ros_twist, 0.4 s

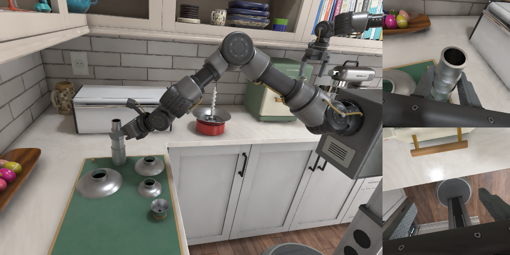R 457 4 338, 0 0 -100, 0 -100 0, 110. L 285 939 140, 47 73 -50, 84 -54 0, 38. Camera -456 883 532, 86 -26 -44, -25 -97 8

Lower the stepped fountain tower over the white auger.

right_twist: {linear: {x: 0.000, y: 0.000, z: 0.000}, angular: {x: 0.00, y: 0.00, z: 0.00}}
right_gripper: {position: 0.110}
left_twist: {linear: {x: -0.001, y: 0.000, z: 0.022}, angular: {x: 0.00, y: 0.00, z: 0.00}}
left_gripper: {position: 0.028}
